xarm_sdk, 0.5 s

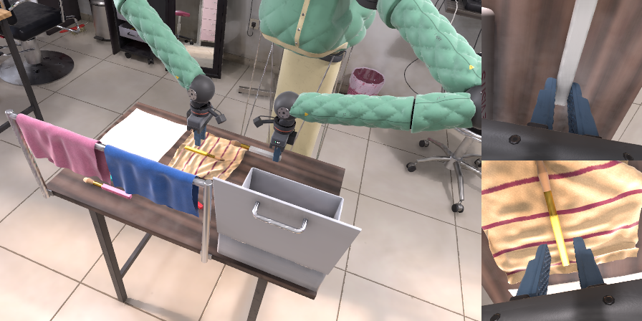R 615 -33 836, 0 0 -100, 96 28 0, 28. L 512 226 850, -1 0 -100, -96 -28 1, 15. Camera 1330 587 1653, -62 -38 -69, -60 80 10
right.set_servo_cartesian([615.2, -32.9, 836.0, -179.9, -0.1, 106.5])
right.set_gripper_position(216)
left.set_servo_cartesian([512.4, 225.9, 849.7, 179.7, 0.2, -73.5])
left.set_gripper_position(116)

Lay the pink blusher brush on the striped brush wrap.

right.set_servo_cartesian([715.5, -57.7, 864.0, -179.7, -0.1, 106.4])
left.set_servo_cartesian([528.4, 173.7, 847.7, 179.7, 0.1, -73.6])
left.set_gripper_position(74)
